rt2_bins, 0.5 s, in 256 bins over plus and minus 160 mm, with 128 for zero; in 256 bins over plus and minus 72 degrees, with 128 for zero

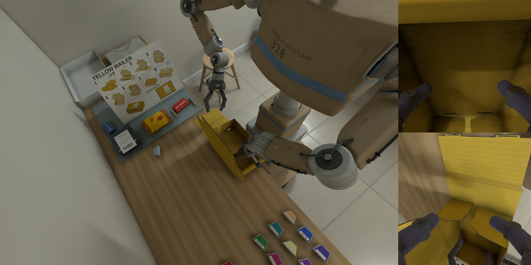R 288 -204 106, 48 42 -77, -87 18 -45, 62, tips 0 -40 146, 0 39 147. L 324 34 50, -2 -37 -93, 100 -4 0, 80, tips 0 49 146, 0 -48 146. Base. Camera 615 285 950, -19 -44 -88, -81 57 -11

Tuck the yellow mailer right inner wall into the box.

0 100 89 105 128 129 134 130 128 128 128 128 128 128 127 126 101 128 128 128 93 128 128 128 128 128 128 128 128 128
